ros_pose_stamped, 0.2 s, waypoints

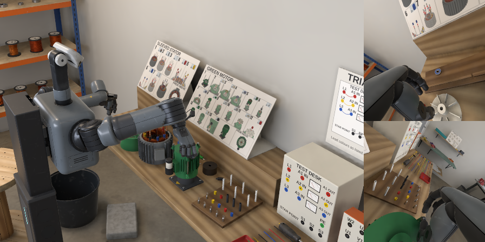R 518 -172 183, -1 0 -100, -12 -99 0, 6, tips 17 30 108, 25 62 109, 6 44 74, -13 40 67. L 453 506 119, 0 0 -100, -70 -72 1, 36, tips 17 -20 123, 26 -73 125, 6 -73 125, -13 -40 67. Base. Camera -410 -1593 1292, 47 74 -48, 85 -53 0
right_pose: {position: {x: 0.5176, y: -0.1722, z: 0.1827}, orientation: {x: 0.998, y: -0.060, z: -0.006, w: 0.002}}
right_gripper: {position: 0.0063}
right_thumb: {thumb_x: 0.0175, thumb_y: 0.0302, thumb_z: 0.1076}
right_index: {index_x: 0.0254, index_y: 0.0624, index_z: 0.1091}
right_middle: {middle_x: 0.0056, middle_y: 0.0437, middle_z: 0.0744}
right_ring: {ring_x: -0.0131, ring_y: 0.0400, ring_z: 0.0665}
left_pose: {position: {x: 0.4525, y: 0.5057, z: 0.1187}, orientation: {x: 0.926, y: -0.377, z: -0.001, w: 0.003}}
left_gripper: {position: 0.0365}
left_thumb: {thumb_x: 0.0169, thumb_y: -0.0203, thumb_z: 0.1235}
left_index: {index_x: 0.0259, index_y: -0.0730, index_z: 0.1246}
left_middle: {middle_x: 0.0056, middle_y: -0.0735, middle_z: 0.1246}
left_ring: {ring_x: -0.0131, ring_y: -0.0404, ring_z: 0.0667}
base: {forward: 0.0000, left: 0.0000, turn_left: 0.000}

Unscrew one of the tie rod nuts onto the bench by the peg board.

right_pose: {position: {x: 0.5175, y: -0.1722, z: 0.1829}, orientation: {x: 0.998, y: -0.059, z: -0.006, w: 0.002}}
right_gripper: {position: 0.0027}
right_thumb: {thumb_x: 0.0175, thumb_y: 0.0333, thumb_z: 0.1076}
right_index: {index_x: 0.0254, index_y: 0.0584, index_z: 0.1091}
right_middle: {middle_x: 0.0056, middle_y: 0.0437, middle_z: 0.0745}
right_ring: {ring_x: -0.0133, ring_y: 0.0399, ring_z: 0.0661}
left_pose: {position: {x: 0.4525, y: 0.5056, z: 0.1188}, orientation: {x: 0.926, y: -0.378, z: -0.001, w: 0.002}}
left_gripper: {position: 0.0364}
left_thumb: {thumb_x: 0.0172, thumb_y: -0.0199, thumb_z: 0.1235}
left_index: {index_x: 0.0260, index_y: -0.0722, index_z: 0.1245}
left_middle: {middle_x: 0.0056, middle_y: -0.0734, middle_z: 0.1245}
left_ring: {ring_x: -0.0132, ring_y: -0.0405, ring_z: 0.0662}
